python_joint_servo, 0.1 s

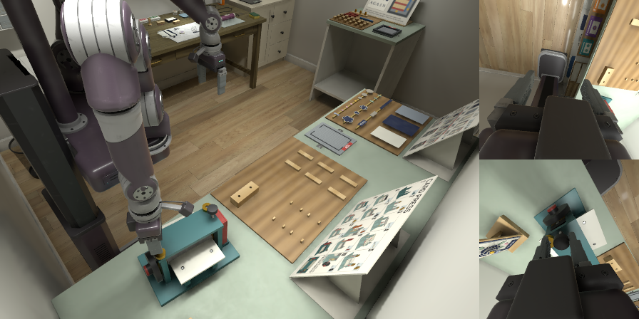R joints 123 13 36 131 73 0 16, -55 -371 1023, 0 0 -100, 52 85 0, 39. L joints -33 20 26 85 0 50 33, 412 -42 1148, 0 0 -100, 0 -100 0, 94. Torso joints 862. Base. Camera -198 -769 1679, 53 49 -69, 71 -70 5
right.servo_j([2.142, 0.224, 0.636, 2.278, 1.267, 0.004, 0.281])
right.gripper.move(0.039)
left.servo_j([-0.578, 0.344, 0.456, 1.476, -0.001, 0.866, 0.578])
left.gripper.move(0.094)
torso.move(0.862)
base.move(0.000, 0.000, 0.000)

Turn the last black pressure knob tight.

right.servo_j([2.141, 0.229, 0.627, 2.283, 1.268, 0.003, 0.282])
